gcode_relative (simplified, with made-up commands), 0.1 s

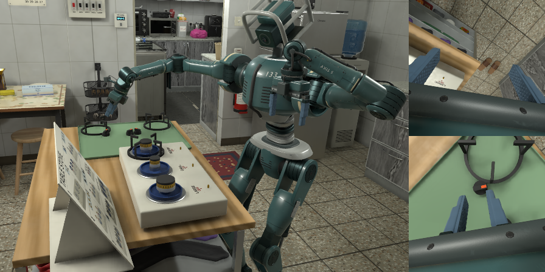R 509 -566 123, 29 -35 -89, -76 -65 1, 30. L 289 284 297, 0 0 -100, 1 100 0, 110. Base. Camera 1191 970 632, -60 -72 -35, -78 62 4

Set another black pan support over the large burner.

T1 G91 G1 X0.0 Y-16.6 Z-8.1 A-0.9 B-0.4 C-3.7 S29.8
